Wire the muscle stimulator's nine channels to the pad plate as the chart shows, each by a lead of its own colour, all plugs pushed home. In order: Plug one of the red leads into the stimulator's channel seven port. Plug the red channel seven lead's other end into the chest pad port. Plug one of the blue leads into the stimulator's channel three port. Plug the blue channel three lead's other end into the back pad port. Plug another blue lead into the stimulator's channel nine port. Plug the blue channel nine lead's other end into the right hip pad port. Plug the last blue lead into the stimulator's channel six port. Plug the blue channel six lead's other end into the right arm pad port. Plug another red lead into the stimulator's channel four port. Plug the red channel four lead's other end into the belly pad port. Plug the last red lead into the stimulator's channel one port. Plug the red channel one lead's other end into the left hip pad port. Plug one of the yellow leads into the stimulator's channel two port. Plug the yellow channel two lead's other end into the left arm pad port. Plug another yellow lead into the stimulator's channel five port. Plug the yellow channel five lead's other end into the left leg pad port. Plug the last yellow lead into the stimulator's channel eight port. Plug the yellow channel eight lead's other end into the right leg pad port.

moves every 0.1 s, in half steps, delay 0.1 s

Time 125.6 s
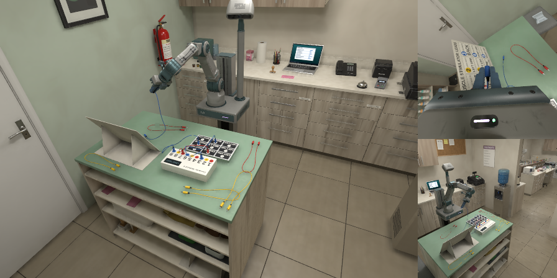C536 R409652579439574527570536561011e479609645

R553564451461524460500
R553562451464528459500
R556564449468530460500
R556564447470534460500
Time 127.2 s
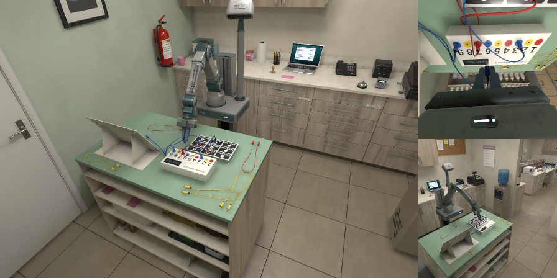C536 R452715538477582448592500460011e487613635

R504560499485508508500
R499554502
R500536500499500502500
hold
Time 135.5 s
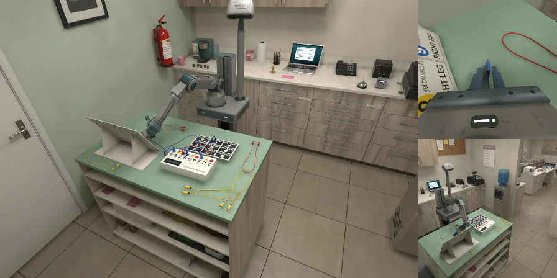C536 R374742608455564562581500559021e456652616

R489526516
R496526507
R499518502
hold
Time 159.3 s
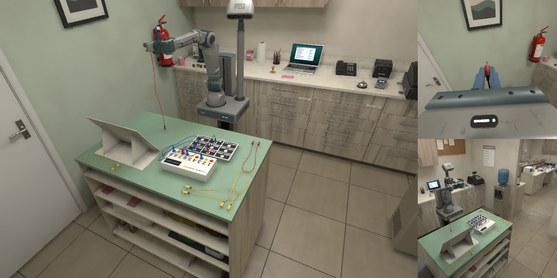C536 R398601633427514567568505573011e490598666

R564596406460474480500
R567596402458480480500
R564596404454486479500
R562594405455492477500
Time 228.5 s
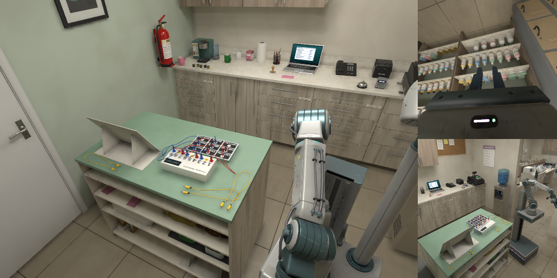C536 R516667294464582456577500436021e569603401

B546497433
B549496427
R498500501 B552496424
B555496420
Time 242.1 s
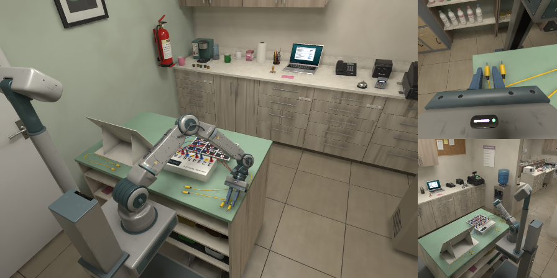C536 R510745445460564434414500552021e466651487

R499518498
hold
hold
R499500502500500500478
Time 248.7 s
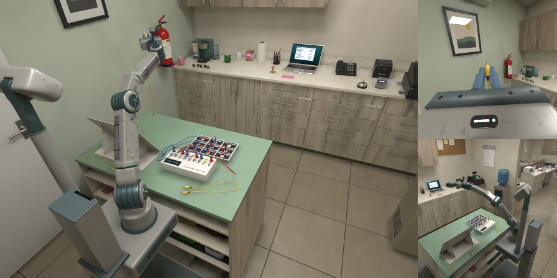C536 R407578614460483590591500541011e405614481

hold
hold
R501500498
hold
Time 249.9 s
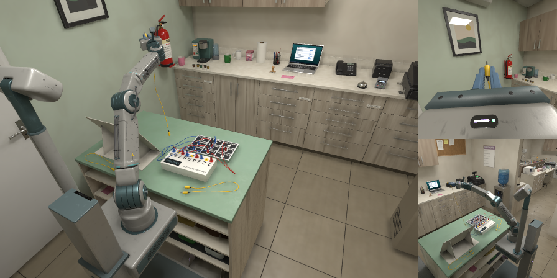C536 R407578614460482590591500541011e405614481

hold
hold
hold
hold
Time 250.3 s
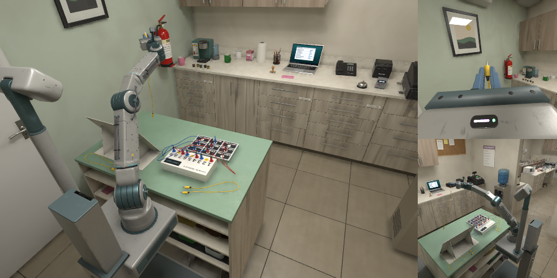C536 R407578614460482590591500541011e405614481

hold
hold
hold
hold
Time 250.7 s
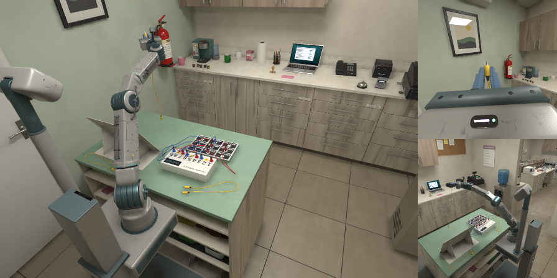C536 R407578614460482590591500541011e405614481

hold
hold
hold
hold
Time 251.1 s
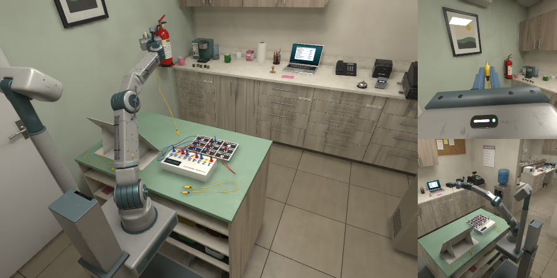C536 R407578614460482590591500541011e405614481

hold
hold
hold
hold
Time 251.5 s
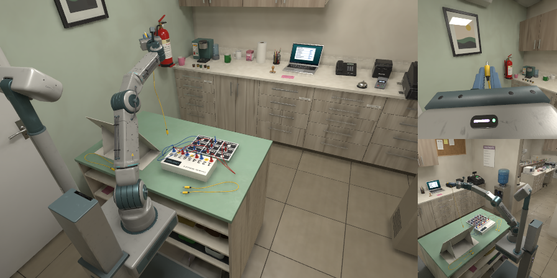C536 R407578614460482590591500541011e405614481

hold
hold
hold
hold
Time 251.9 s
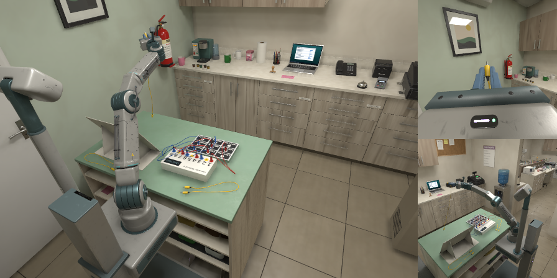C536 R407578614460482590591500541011e405614481

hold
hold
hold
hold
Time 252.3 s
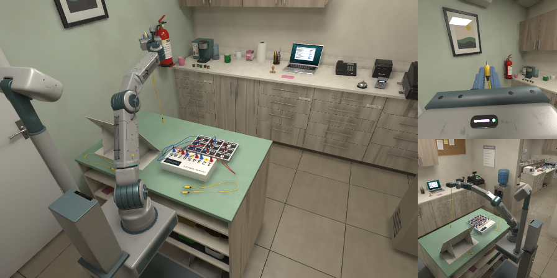C536 R407578614460482590591500541011e405614481

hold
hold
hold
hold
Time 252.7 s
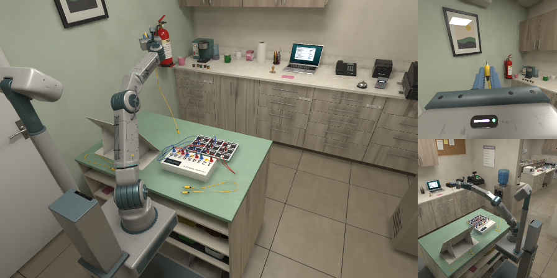C536 R407578614460482590591500541011e405614481

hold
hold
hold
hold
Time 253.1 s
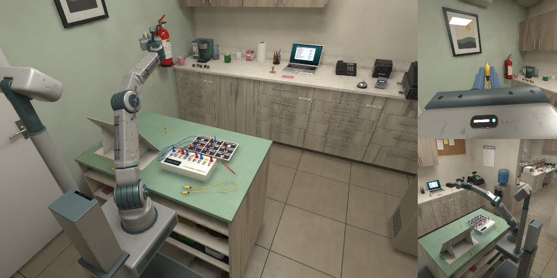C536 R407578614460482590591500541011e405614481

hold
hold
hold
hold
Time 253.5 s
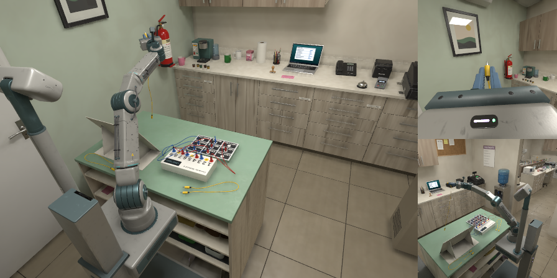C536 R407578614460482590591500541011e405614481

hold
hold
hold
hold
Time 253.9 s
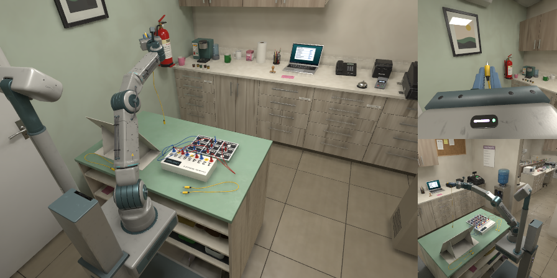C536 R407578614460482590591500541011e405614481

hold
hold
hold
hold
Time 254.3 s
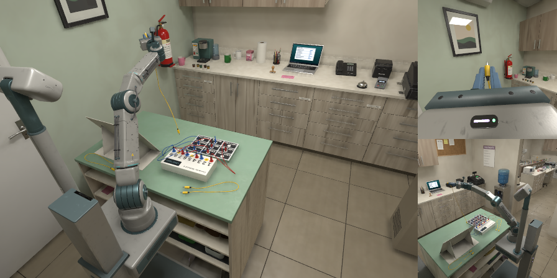C536 R407578614460482590591500541011e405614481

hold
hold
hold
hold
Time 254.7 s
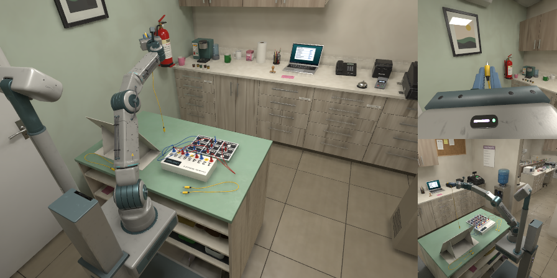C536 R407578614460482590591500541011e405614481

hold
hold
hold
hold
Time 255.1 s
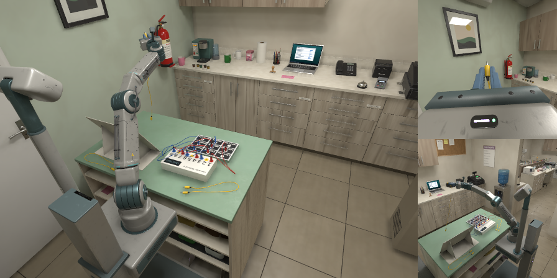C536 R407578614460482590591500541011e405614481

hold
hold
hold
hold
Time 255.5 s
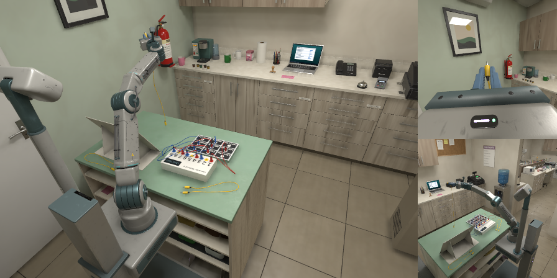C536 R407578614460482590591500541011e405614481

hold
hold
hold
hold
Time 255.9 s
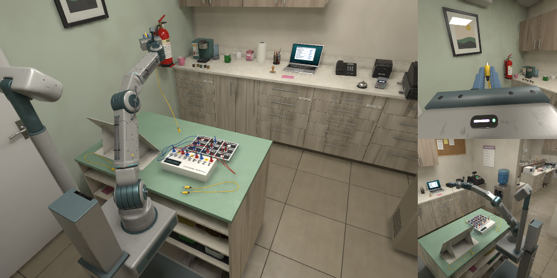C536 R407578614460482590591500541011e405614481

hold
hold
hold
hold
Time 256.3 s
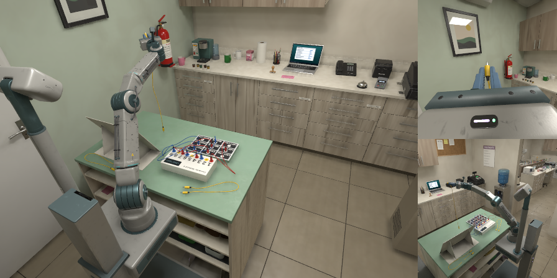C536 R407578614460482590591500541011e405614481

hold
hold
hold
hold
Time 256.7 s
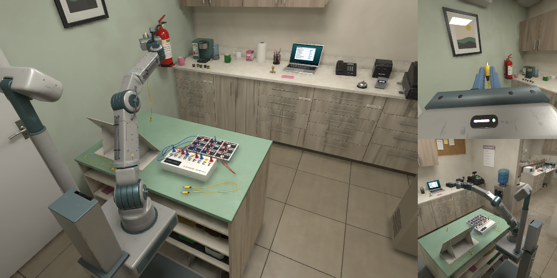C536 R407578614460482590591500541011e405614481

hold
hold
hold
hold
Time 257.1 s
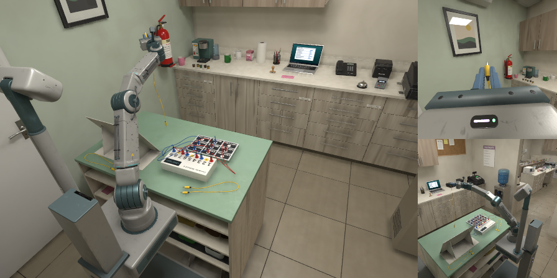C536 R407578614460482590591500541011e405614481

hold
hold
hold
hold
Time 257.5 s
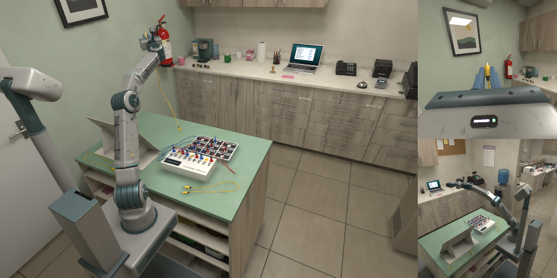C536 R407578614460482590591500541011e405614481

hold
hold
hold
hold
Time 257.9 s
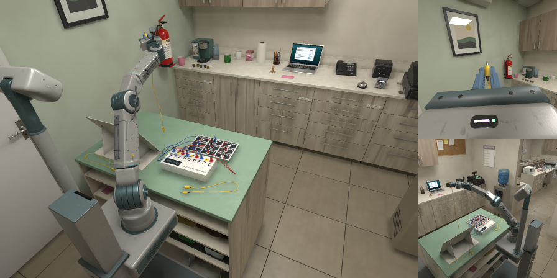C536 R407578614460482590591500541011e405614481

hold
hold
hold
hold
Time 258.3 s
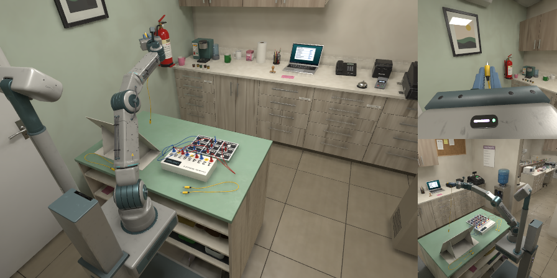C536 R407578614460482590591500541011e405614481

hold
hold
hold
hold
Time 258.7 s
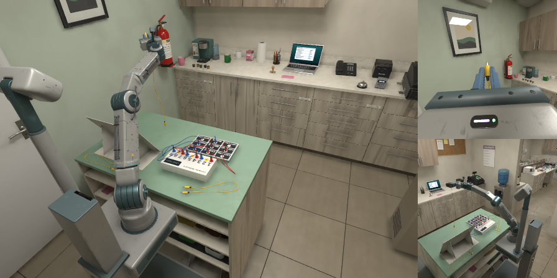C536 R407578614460482590591500541011e405614481

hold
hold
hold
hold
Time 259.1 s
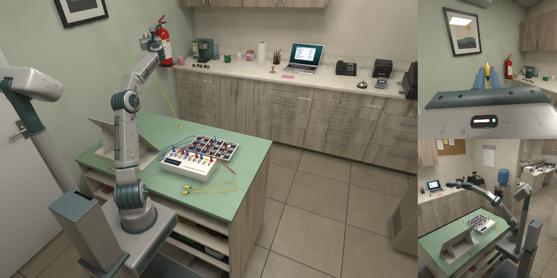C536 R407578614460482590591500541011e405614481

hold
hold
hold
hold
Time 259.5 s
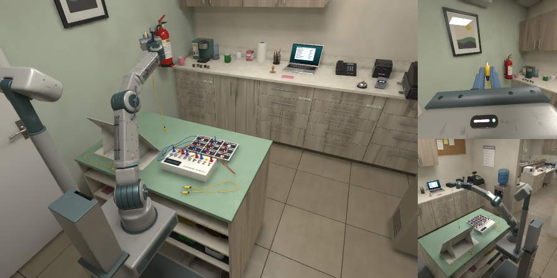C536 R407578614460482590591500541011e405614481

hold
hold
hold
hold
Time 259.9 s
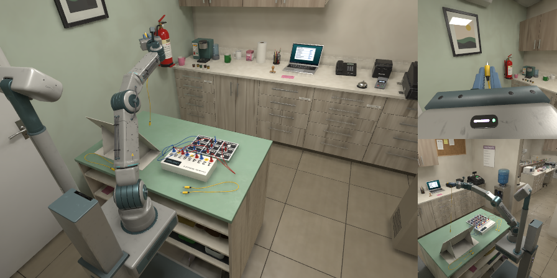C536 R407578614460482590591500541011e405614481

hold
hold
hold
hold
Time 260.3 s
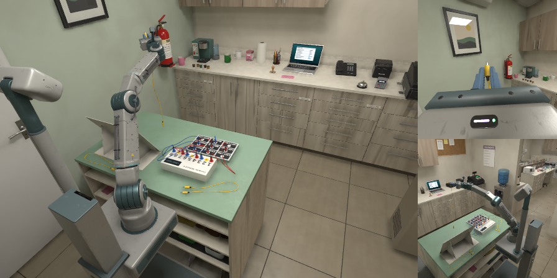C536 R407578614460482590591500541011e405614481

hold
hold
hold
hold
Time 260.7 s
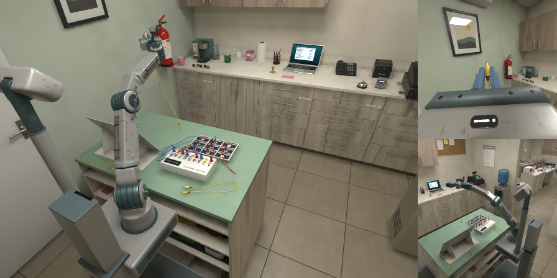C536 R407578614460482590591500541011e405614481

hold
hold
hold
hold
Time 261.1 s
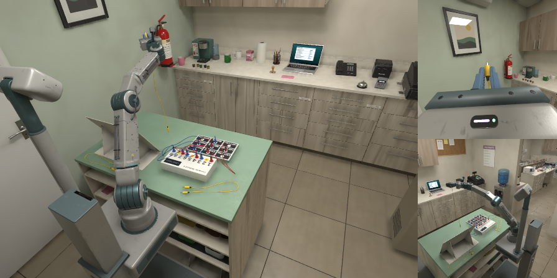C536 R407578614460482590591500541011e405614481

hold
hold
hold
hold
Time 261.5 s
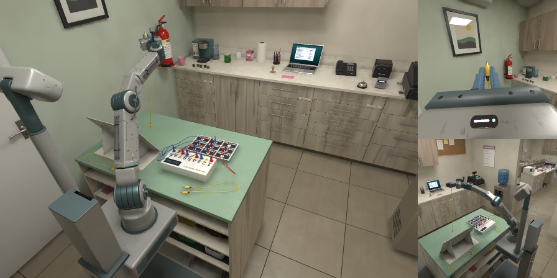C536 R407578614460482590591500541011e405614481

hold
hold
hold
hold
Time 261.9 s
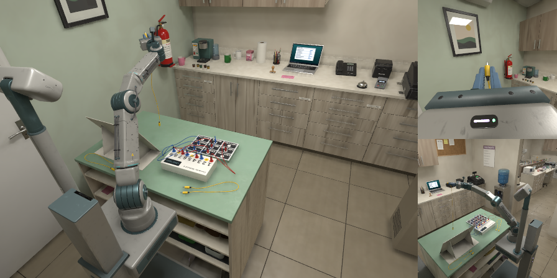C536 R407578614460482590591500541011e405614481

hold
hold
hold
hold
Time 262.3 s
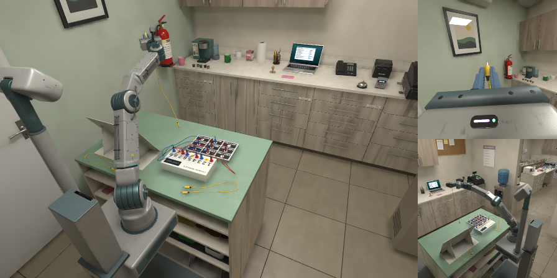C536 R407578614460482590591500541011e405614481

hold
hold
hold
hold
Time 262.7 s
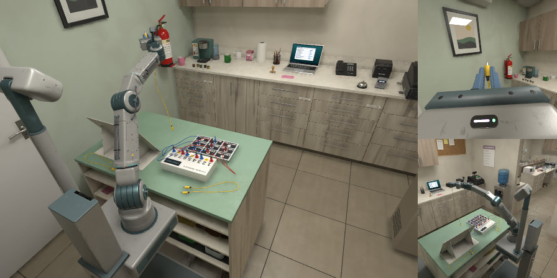C536 R407578614460482590591500541011e405614481

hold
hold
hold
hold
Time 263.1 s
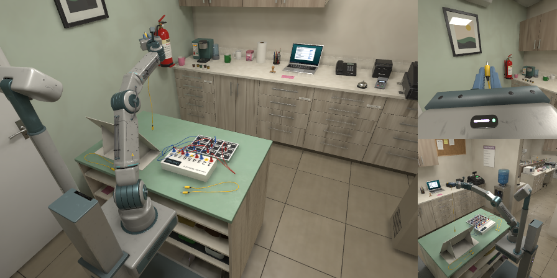C536 R407578614460482590591500541011e405614481

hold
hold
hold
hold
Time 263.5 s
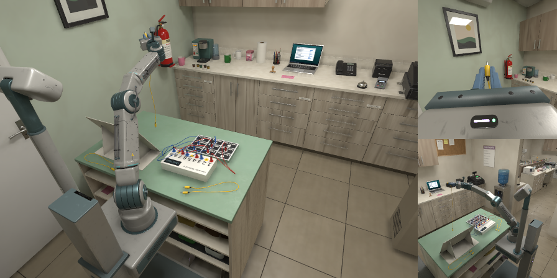C536 R407578614460482590591500541011e405614481

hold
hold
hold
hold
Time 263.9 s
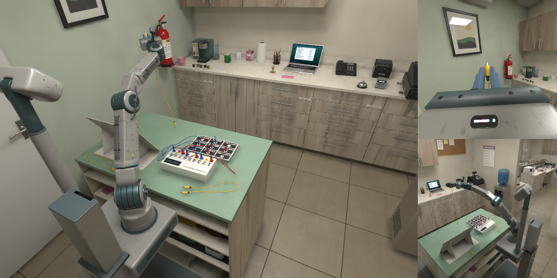C536 R407578614460482590591500541011e405614481

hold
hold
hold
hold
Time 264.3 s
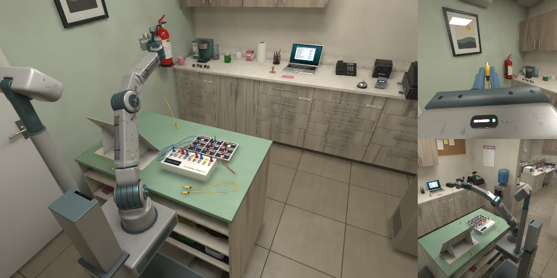C536 R407578614460482590591500541011e405614481

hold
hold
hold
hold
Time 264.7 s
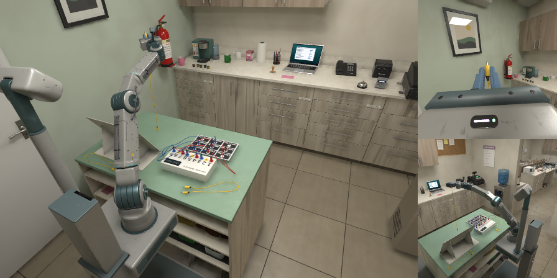C536 R407578614460482590591500541011e405614481

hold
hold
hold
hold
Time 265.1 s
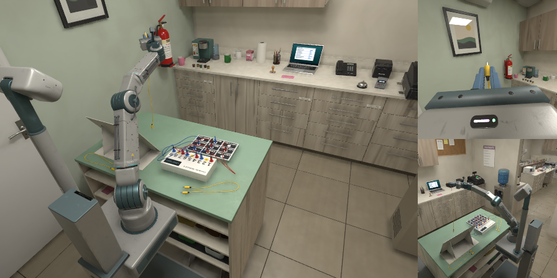C536 R407578614460482590591500541011e405614481

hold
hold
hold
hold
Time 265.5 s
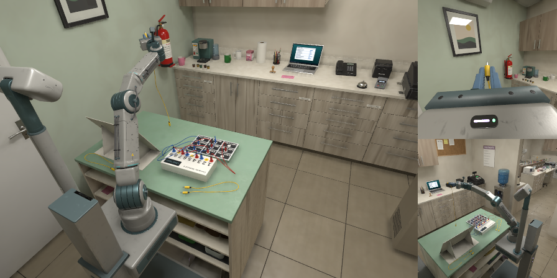C536 R407578614460482590591500541011e405614481

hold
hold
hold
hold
